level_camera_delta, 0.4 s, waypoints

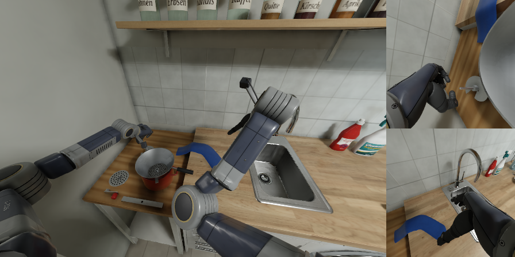R 190 302 416, -37 84 41, 83 9 56, 96, tips 15 -12 123, 21 106 124, 4 106 125, -13 107 122, -28 104 102. L -292 507 586, -35 89 30, -58 4 -82, 13, tips 17 -27 107, 17 -67 108, 6 -43 74, -9 -40 66, -21 -39 60. Base. Camera 1507, 0 59 81, 100 0 0

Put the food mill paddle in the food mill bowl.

R500500500500500500500 L484529524503521510501t500500500i500499500m500500500r500500500l500500500 B500500500
